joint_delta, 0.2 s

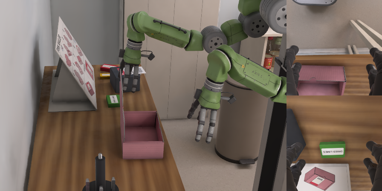R joints -1 -20 72 57 45 -124 -51, 522 -182 97, 17 3 -98, -10 100 1, 118, tips 18 -67 147, 18 68 147, -18 67 147, -18 -67 147. L joints -4 -54 45 126 48 -133 -37, 294 186 98, 21 0 -98, -1 100 0, 126, tips 18 74 147, 18 -74 147, -18 -74 147, -18 74 147. Torso joints 699. Base. Camera 612 1482 866, -9 -89 -45, -100 8 3

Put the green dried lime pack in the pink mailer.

R497603436434467546473490t500500499i500498499m500499499r500502499 L501499499501500500499500t500499500i500500500m500500500r500500500 B500500500
